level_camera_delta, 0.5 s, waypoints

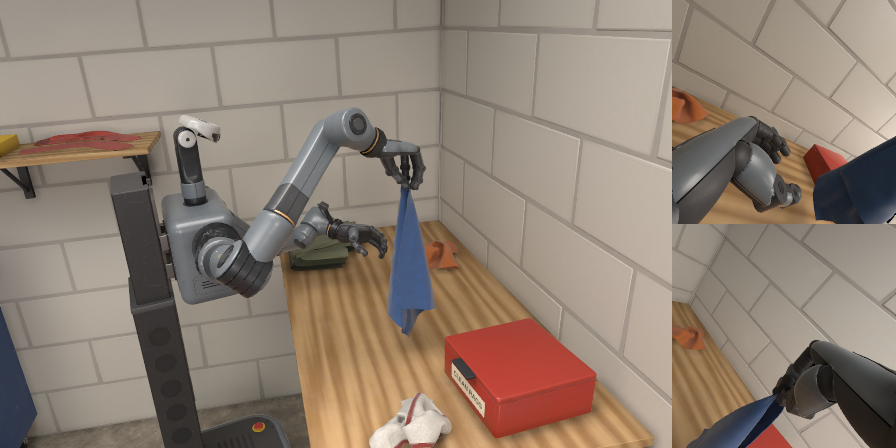R 141 369 1153, 28 95 11, 82 -29 50, 0, tips 14 43 122, 23 47 124, 6 52 126, -13 47 121. L 68 639 1381, 36 34 -87, -93 0 -38, 40, tips 17 -18 124, 26 -75 124, 6 -75 125, -15 -75 121. Base. Camera 844, -2 37 93, 100 6 0

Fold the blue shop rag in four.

R497499500498468499500t509537478i498478488m500485492r500501500 L500500500500500500501t500500500i500499501m500500500r500500500
